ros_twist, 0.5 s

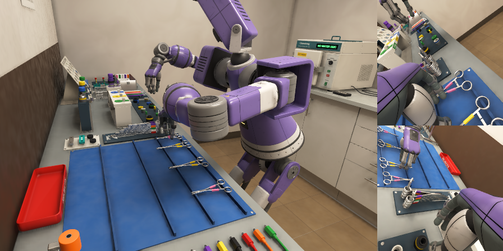R 298 -436 167, 0 0 -100, 71 70 0, 28, tips 15 25 125, 24 68 125, 6 68 125, -10 40 66. L 325 -105 58, 0 0 -100, 0 100 0, 31, tips 15 -24 124, 24 -70 126, 6 -70 125, -10 -40 66. Base. Camera 620 762 462, -37 -85 -37, -92 39 3

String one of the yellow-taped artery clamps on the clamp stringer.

right_twist: {linear: {x: 0.000, y: 0.000, z: 0.000}, angular: {x: 0.00, y: 0.00, z: 0.00}}
right_gripper: {position: 0.028}
right_thumb: {thumb_x: 0.000, thumb_y: 0.000, thumb_z: 0.000}
right_index: {index_x: 0.000, index_y: 0.000, index_z: 0.000}
right_middle: {middle_x: 0.000, middle_y: 0.000, middle_z: 0.000}
right_ring: {ring_x: 0.000, ring_y: 0.000, ring_z: 0.000}
left_twist: {linear: {x: -0.019, y: 0.051, z: -0.039}, angular: {x: -0.01, y: 0.00, z: -0.01}}
left_gripper: {position: 0.032}
left_thumb: {thumb_x: 0.000, thumb_y: 0.000, thumb_z: 0.000}
left_index: {index_x: 0.000, index_y: 0.000, index_z: 0.000}
left_middle: {middle_x: 0.000, middle_y: 0.000, middle_z: 0.000}
left_ring: {ring_x: 0.000, ring_y: 0.000, ring_z: 0.000}
cmd_vel: {linear: {x: 0.000, y: 0.000}, angular: {z: 0.000}}
